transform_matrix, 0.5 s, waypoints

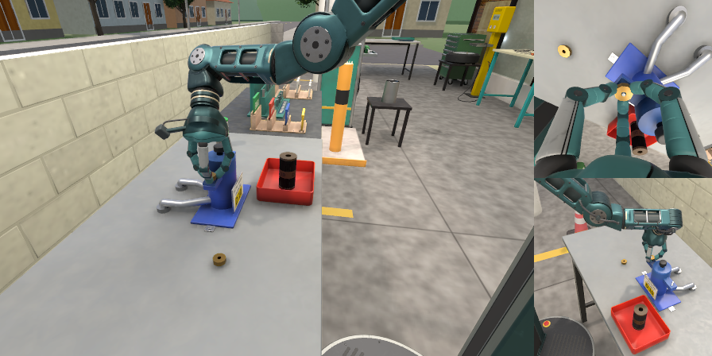R 514 162 137, 0 0 -100, 64 -76 0, 20, tips 0 -18 152, 17 10 151, -15 9 152. Base. Camera 26 518 461, 57 -65 -49, -75 -66 1
matrix: 0.765 0.644 -0.002 0.514 0.644 -0.765 0.000 0.162 -0.001 -0.001 -1.000 0.137; gripper: 0.020; thumb: 0.000 -0.018 0.152; index: 0.017 0.010 0.151; middle: -0.015 0.009 0.152
base: 0.000 0.000 0.000

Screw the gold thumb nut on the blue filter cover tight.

matrix: 0.999 0.033 -0.001 0.514 0.033 -0.999 0.001 0.162 -0.001 -0.002 -1.000 0.138; gripper: 0.024; thumb: 0.000 0.013 0.131; index: -0.019 -0.011 0.121; middle: 0.022 -0.013 0.119
